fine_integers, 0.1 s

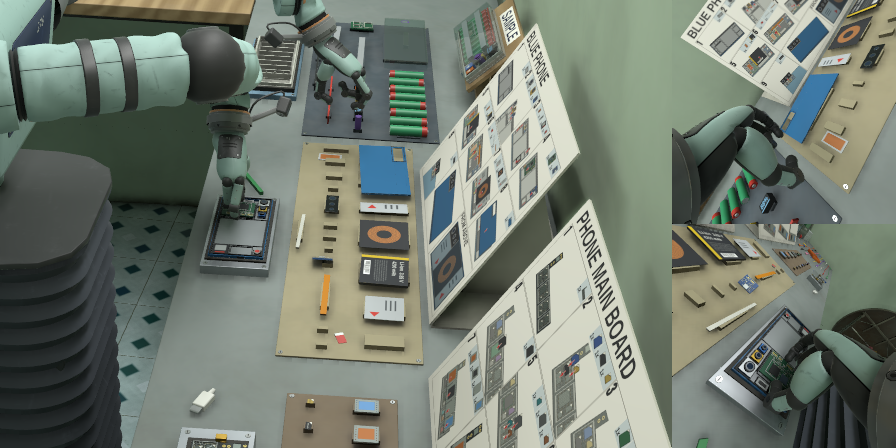R 377 53 18, 6 2 -100, -1 -100 -3, 20, tips 14 16 91, 14 61 92, 5 38 53. L 517 308 75, 0 -1 -100, -94 34 0, 19, tips 14 -18 91, 14 -62 91, 5 -37 63. Base. Camera 530 -1356 853, -1 86 -52, 100 4 5
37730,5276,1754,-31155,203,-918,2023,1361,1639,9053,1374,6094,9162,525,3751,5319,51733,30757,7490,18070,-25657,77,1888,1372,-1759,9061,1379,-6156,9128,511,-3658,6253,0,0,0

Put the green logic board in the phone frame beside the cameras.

37734,5266,1626,-31182,204,-901,496,1258,2143,8904,1534,5395,9017,525,3750,5221,51762,30767,7473,18068,-25654,78,1859,1374,-1762,9071,1380,-6172,9134,534,-3726,6226,1,2,2
